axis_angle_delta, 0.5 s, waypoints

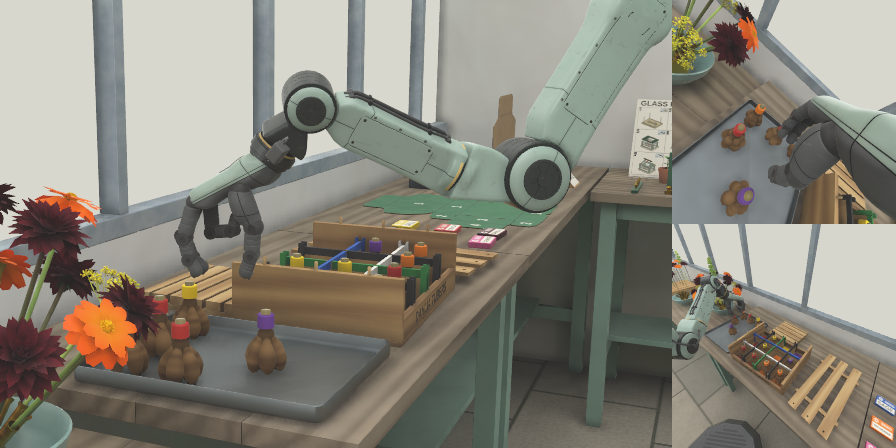R 724 8 150, -1 0 -100, 91 -42 -1, 51, tips 19 21 149, 30 91 150, 9 91 150, -14 48 80. Base. Camera 776 1284 467, -16 -97 -20, -99 16 1

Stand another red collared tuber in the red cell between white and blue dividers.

position: 5.5 5.1 -0.4; rotation: 0.07 -0.72 0.69 0.8; gripper: 5.1; thumb: 0.0 0.1 0.0; index: 0.0 0.0 0.0; middle: 0.0 -0.1 0.0; ring: 0.0 0.0 -0.1
base: 0.0 0.0 0.0
